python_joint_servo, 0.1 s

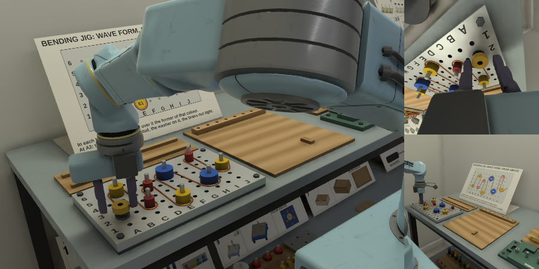R joints -97 64 -79 106 42 86 169, 369 388 50, 0 0 -100, 30 95 0, 35. Torso joints 458. Camera -156 589 368, 78 -51 -37, -57 -82 -6
arm.servo_j([-1.692, 1.113, -1.372, 1.853, 0.729, 1.508, 2.956])
arm.gripper.move(0.035)
torso.move(0.458)

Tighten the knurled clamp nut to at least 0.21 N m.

arm.servo_j([-1.665, 1.056, -1.306, 1.848, 0.708, 1.427, 2.714])
